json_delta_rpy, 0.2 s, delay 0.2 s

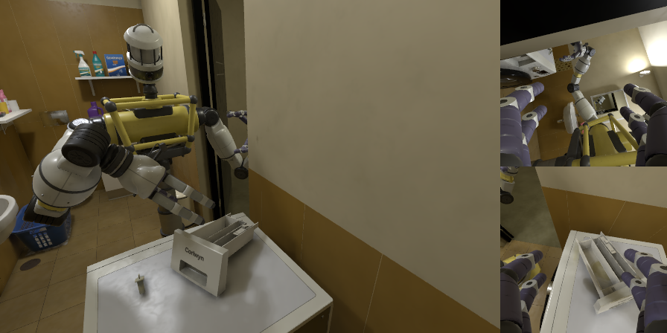R 811 -95 184, 1 69 -72, 99 9 9, 183, tips 29 -104 235, 29 104 235, -29 104 235, -29 -104 235. L 412 350 275, 33 -94 6, -24 -2 97, 179, tips 29 103 235, 29 -102 235, -29 -102 235, -29 102 235. Camera 1508 -304 588, -77 51 -38, 56 83 -2

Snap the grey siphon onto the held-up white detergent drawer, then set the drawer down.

{"right": {"position": {"x": 23.0, "y": 23.4, "z": -14.2}, "rotation": {"roll": -3.6, "pitch": 1.4, "yaw": 2.4}, "grip": 0.90}, "left": {"position": {"x": 2.5, "y": -39.8, "z": -20.4}, "rotation": {"roll": -4.6, "pitch": -5.1, "yaw": 0.1}}}
